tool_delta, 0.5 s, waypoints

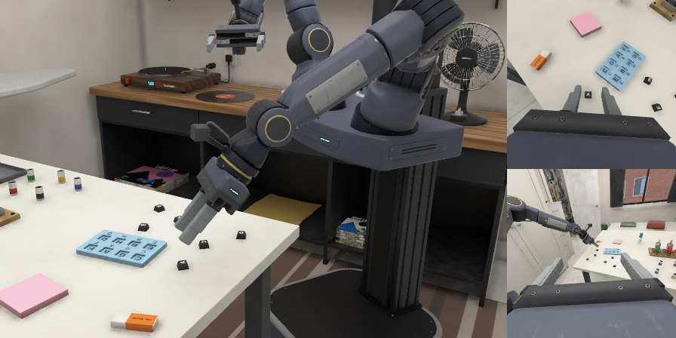R -46 137 1261, -8 18 -98, -100 4 9, 110. L -109 377 753, -62 76 -19, -28 1 96, 38. Camera 442, 0 34 94, 100 -1 0

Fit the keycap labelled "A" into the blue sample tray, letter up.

R500500500500500500500 L490493512499496498500
